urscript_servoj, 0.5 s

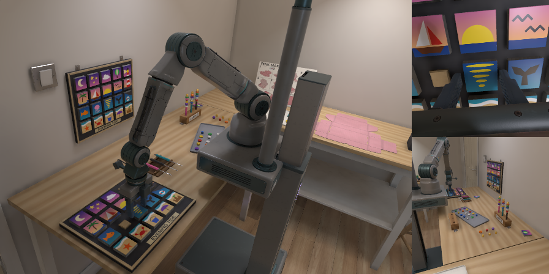R joints -60 50 10 104 -17 27 81, 248 468 837, 0 0 -100, 2 -100 0, 55. Torso joints 591. Base. Camera -259 1006 1536, 40 -78 -48, -86 -50 9
servoj([-1.0553, 0.8777, 0.1753, 1.8151, -0.3041, 0.4735, 1.4216])
rq_move(127)
set_torso([0.591])
set_base([0.000, 0.000, 0.0000])

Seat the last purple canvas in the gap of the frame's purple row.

servoj([-0.9109, 0.6438, 0.1814, 2.0448, -0.2948, 0.4630, 1.3204])
rq_move(78)
